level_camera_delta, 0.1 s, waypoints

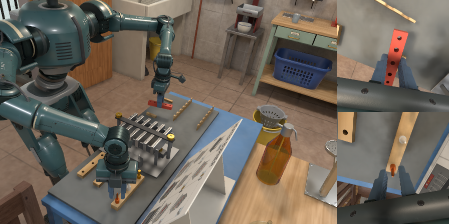R -85 691 567, 0 100 0, 100 0 2, 23. L 32 683 1085, 0 100 0, -25 0 -97, 22. Base. Camera 759, 6 56 83, 100 -10 0

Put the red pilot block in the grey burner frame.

R500499500500500500500 L483453447500500500478 B500500500
